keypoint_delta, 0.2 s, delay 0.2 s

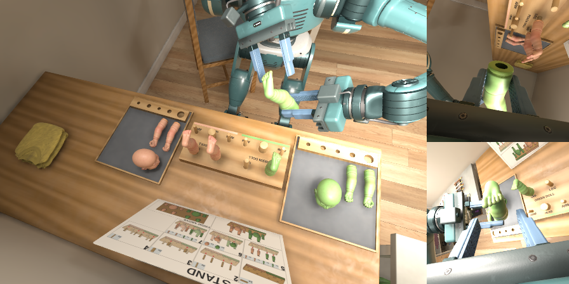R 107 385 355, 27 70 -66, -76 58 30, 57. L 148 452 313, -75 54 39, -41 10 -91, 36. Base. Camera 755, -8 90 44, 100 8 0

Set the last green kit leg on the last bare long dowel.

R500500500 L498497501513495532484502468
